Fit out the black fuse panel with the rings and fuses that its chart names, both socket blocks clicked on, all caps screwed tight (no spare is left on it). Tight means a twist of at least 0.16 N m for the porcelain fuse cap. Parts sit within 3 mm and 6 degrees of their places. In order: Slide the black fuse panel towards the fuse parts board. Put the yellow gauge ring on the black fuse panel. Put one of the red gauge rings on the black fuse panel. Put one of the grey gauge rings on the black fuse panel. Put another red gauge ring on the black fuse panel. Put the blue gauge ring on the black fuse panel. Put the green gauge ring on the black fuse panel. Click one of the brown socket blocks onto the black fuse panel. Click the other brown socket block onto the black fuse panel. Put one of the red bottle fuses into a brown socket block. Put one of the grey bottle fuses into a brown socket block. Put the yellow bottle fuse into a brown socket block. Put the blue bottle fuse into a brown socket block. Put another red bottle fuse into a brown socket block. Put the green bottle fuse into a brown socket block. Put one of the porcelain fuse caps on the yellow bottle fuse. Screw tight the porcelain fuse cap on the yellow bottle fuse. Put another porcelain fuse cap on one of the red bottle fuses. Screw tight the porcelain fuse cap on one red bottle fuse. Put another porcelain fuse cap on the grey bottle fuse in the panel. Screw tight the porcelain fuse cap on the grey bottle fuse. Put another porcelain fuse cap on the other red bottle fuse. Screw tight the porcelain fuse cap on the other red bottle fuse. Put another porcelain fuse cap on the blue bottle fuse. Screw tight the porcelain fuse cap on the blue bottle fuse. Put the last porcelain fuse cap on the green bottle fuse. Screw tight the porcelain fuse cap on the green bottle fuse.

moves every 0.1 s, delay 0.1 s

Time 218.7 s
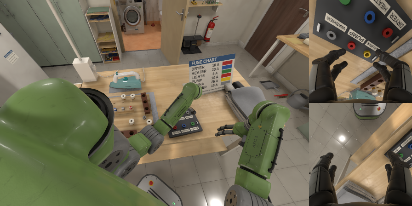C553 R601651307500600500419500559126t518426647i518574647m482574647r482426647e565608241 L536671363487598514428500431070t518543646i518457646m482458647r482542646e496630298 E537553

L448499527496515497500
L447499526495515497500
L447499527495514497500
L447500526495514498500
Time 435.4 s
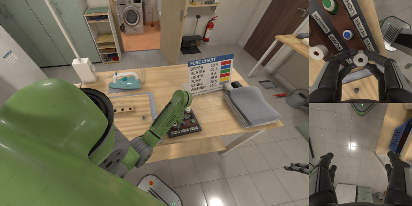C553 R650640257500600501469499595126t518426647i518574647m482574647r482426647e583602227 L533673341500600500471500404012t519514645i518486645m482487645r482514645e484634286 E537553

Lt499491497i501515494m501512496r501485494
L499500500500512500500t499490496i501517493m501514495r501483493
L499501500500533500500i501517493m501513495
L499501500500548500500i501517493m501513495
L499501500500554500500m501512495r501483493
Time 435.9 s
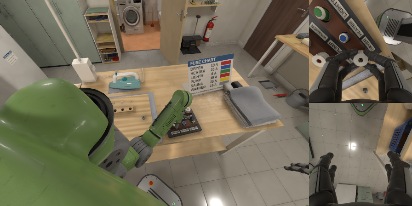C553 R650640257500600501469499595126t518426647i518574647m482574647r482426647e583602227 L533673341500600500445500416012t519514645i518486645m482488645r482514645e484633286 E537553

L499501500500555500500
L499501500500556500500
L499501500500556500500
L498501500500556500500
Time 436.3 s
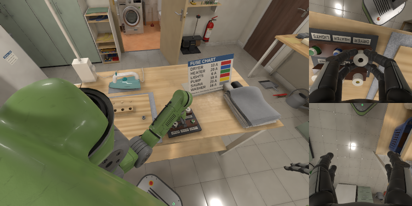C553 R650640258500600501469499595126t518426647i518574647m482574647r482426647e583602227 L533673341500600500402500479012t519514645i518486645m482488645r482514645e483630286 E537553

L498501500500556500500
L498501500500555499500
L498501500500555499500
L498501500500555500500
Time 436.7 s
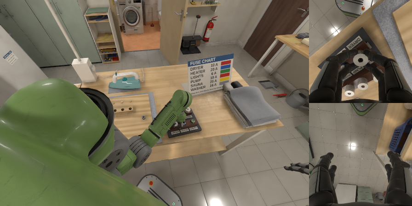C553 R650640258500600501469499595126t518426647i518574647m482574647r482426647e583602227 L533673341500600500416501554012t519514645i518486646m482487645r482514645e483627285 E537553

L499501500501555500500
L499501500501556500500
L498501500500556500500
L498501501500555500500
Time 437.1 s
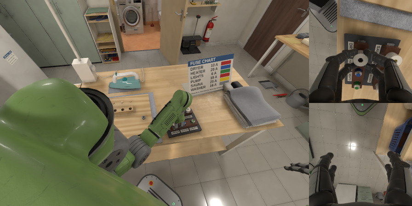C553 R650640258500600501469499595126t518426647i518574647m482574647r482426647e583602227 L533673341500600500479500598012t519514645i518486646m482487645r482514645e482625285 E537553

L499501501500555500500
L499500500500555500500
L498501500500555500500
L498501501500555499500
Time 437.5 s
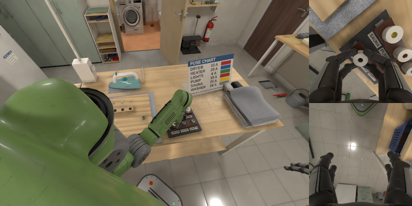C553 R650640258500600501469499595126t518426647i518574647m482574647r482426647e583602227 L533674341500600500554501584012t519513645i518486646m482487645r482514645e482621285 E537553

L499500501500555499500
L499501500501555500500i501517493m501514494r501483493
L499501500501555500500
L499501501500555499500
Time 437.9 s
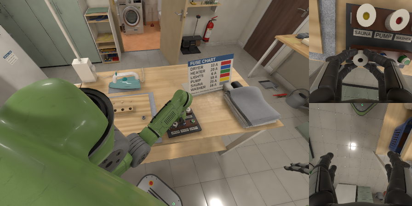C553 R650640258500600501469499595126t518426647i518574647m482574647r482426647e583602227 L533674341499600500597500522012t519513645i518486646m482487645r482514645e482618284 E537553

L498501501500555499500
L499500501500555500500
L499501501500555500500e501500501
L499501501500555500500
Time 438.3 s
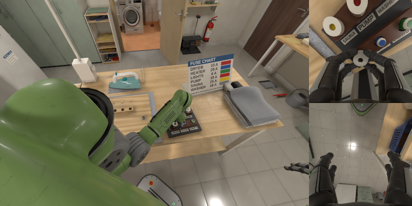C553 R650640258500600501469499595126t518426647i518574647m482574647r482426647e583602227 L533674341499600500585500448012t519513645i518486646m482487645r482514645e482615284 E537553

L499500500500544499500
L499500500500523500500i501517493m501513495r501483493
hold
hold
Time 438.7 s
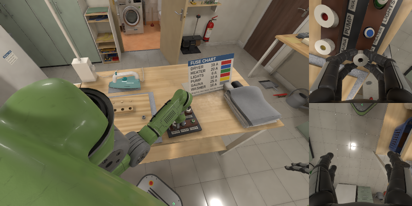C553 R650639258500600501469499595126t518426647i518574647m482574647r482426647e584601227 L533673341500600500550500413012t519513645i518486646m482487645r482514645e482614284 E537553

Lt500493497i501513495m501510496r501487495
Lt500498499i500505499m500503499r500495499
Lt500501500i500499500m500499500r500501500
Lt500501500i500499500m500499500r500501500
L499500500t500501500i500498500m500498500r500501500
L499500500500496500500t500502500i500498500m500498500r500502500
L499500500500478500500t499506500i500493500m500493500r500506500
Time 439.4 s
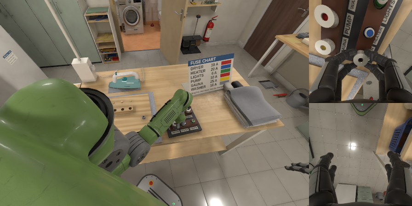C553 R650639257500600501469499595126t518426647i518574647m482574647r482426647e584601227 L533673341500600500550500413016t519516645i518484646m482485645r482516646e482614284 E537553

L499500500500457500500t499509501i500492500m500490501r500508500
L499499500500446500500i500494500
L499499500500443500500t500503501m500496501
L499499500501444500500
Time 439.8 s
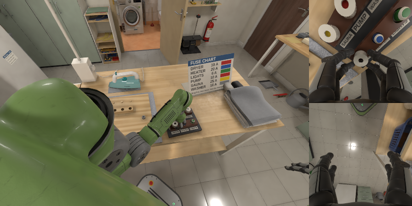C553 R650639257500600500469499595126t518426647i518574647m482574647r482426647e583601227 L533673341500600499585500448031t518524646i518477646m482477646r482523646e482616284 E537553

L499500499500444500500
L499500499500444500500
L499499500500443500500
L499500499500443500500
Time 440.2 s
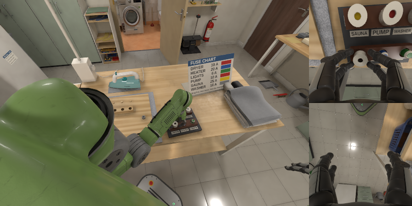C553 R650639257500600501469499595126t518426647i518574647m482574647r482426647e583601227 L533673341500600500597500525033t518524647i518476646m482476646r482525646e482620284 E537553

L499499499500443500500
L499500500500443500500
L499499500500443500500
L499500500500444500500
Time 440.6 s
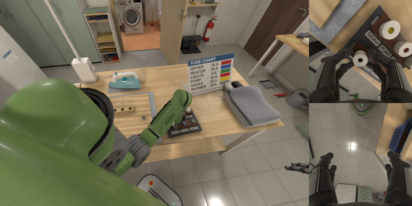C553 R650639257500600500469499595126t518426647i518574647m482574647r482426647e583601227 L533673341500600500549500587033t518524647i518476646m482476646r482525646e482624284 E537553

L499500499500444500500
L499500499500444500500
L499499499499444500500
L499499500499443500500
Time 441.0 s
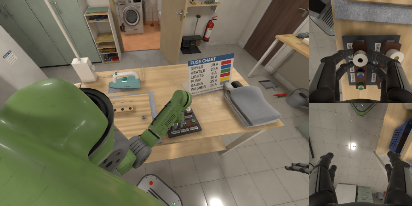C553 R650639257500600500469499595126t518426647i518574647m482574647r482426647e583601227 L533673341500600501471500596033t518524647i518476646m482476646r482525646e482628285 E537553

L499499500500443500500
L499500500500444500500
L499500500500444500500
L499500500500443500500
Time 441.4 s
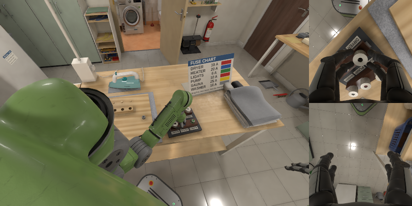C553 R650639257500600500469499595126t518426647i518574647m482574647r482426647e583601227 L533673341500600500411500546033t518524647i518476646m482476646r482525646e483631286 E537553

L499499499500443500500
L499499499500444500500
L499500500499444500500e501501502
L499500500499443500500
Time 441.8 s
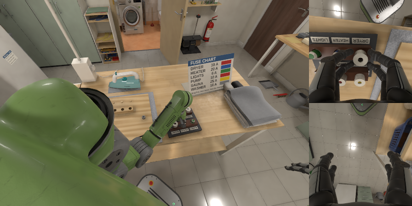C553 R650639257500600501469499595126t518426647i518574647m482574647r482426647e583601227 L533673341500600501405500468033t518524647i518476646m482476646r482525646e484634286 E537553

L499499500500443500500e500500502
L499499499501443500500
L499499499500447500500
L499500499500466500500
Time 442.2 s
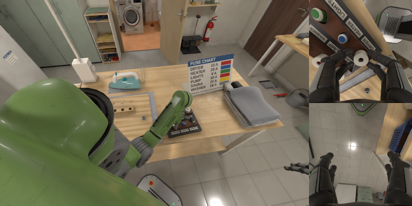C553 R650640257500600500469499595126t518426647i518574647m482574647r482426647e583602227 L533674341500600500458500409033t518524647i518476646m482476646r482525646e484636287 E537553

L498500500500486500500
hold
L499499500
Lt500497500i500502500m500502500r500498500
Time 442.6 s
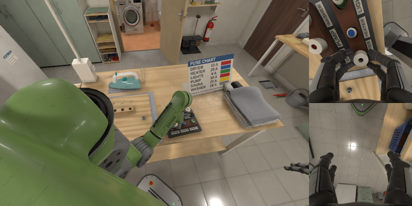C553 R650640257500600500469499595126t518426647i518574647m482574647r482426647e583602227 L533674341500600500488500401033t518524647i518476646m482476646r482525646e484637287 E537553

L499498499t500492500i500507500m500508500r500493500
Lt500495500i500510500m500510500r500490500
L499498499t500495500i500504500m500505500r500496500
Lt500496500i500504500m500504500r500496500
L499499499500500499500t500497499i500504499m500504499r500496499
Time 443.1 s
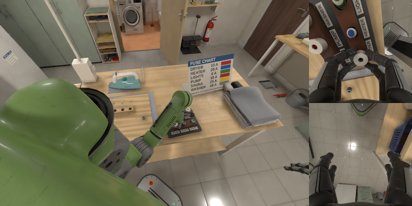C553 R650640257500600500469499595126t518426647i518574647m482574647r482426647e583602227 L533673341500600500487500401019t518518647i518483646m482483647r482518646e484637287 E537553

Lt500492497i500511496m500512495r500488496
Lt500488494i500518492m500519491r500482492
L499499500500504500500t500493497i500512495m500513495r500488495
L499499500500522500500t500492498i500512496m500513496r500488496
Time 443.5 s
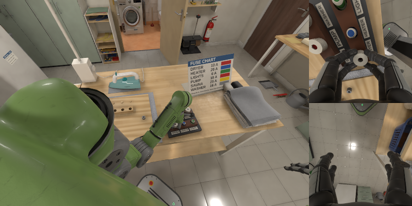C553 R650640257500600500469500595126t518426647i518574647m482574647r482426647e583602227 L533674340500600500487500401013t518514646i518486645m482486646r482515646e484637287 E537553

L499499499500542500500t500492498m500512496
L499499499500554500500t500492497
L499499499500556500500t499491496i500513495m500513494r500487495
L499499499500556499500
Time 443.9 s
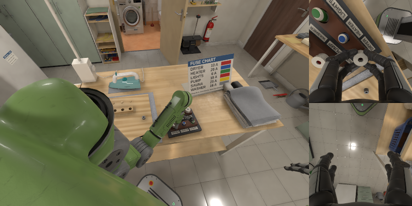C553 R650640257500600500469499595126t518426647i518574647m482574647r482426647e583602227 L533674341500600500442500418012t519514646i518486646m482487646r482514646e484635287 E537553

L499499499500556499500
L499499499500556500500t499493497i500512495m500512495r500488495
L499499499501555500500
L499499499501555500500i500511496m500511496r500489496
